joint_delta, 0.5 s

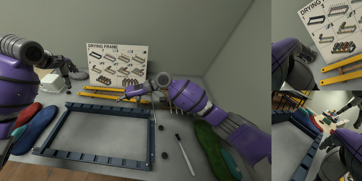R joints 55 34 -43 101 87 -60 -48, 445 -7 116, 2 34 -94, 10 93 34, 72, tips 15 -12 123, 15 106 124, 6 44 74, -10 40 66. L joints 62 37 -18 108 36 -96 25, 552 250 229, 0 0 -100, -100 0 0, 96, tips 15 12 123, 21 -106 124, 4 -106 125, -12 -107 122. Torso joints 466. Base. Head -7 49. Camera 147 -10 551, 66 -9 -75, -13 -99 0

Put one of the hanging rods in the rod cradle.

R514548495429502442426471t500518498i500474486m500500500r500500500 B500500500
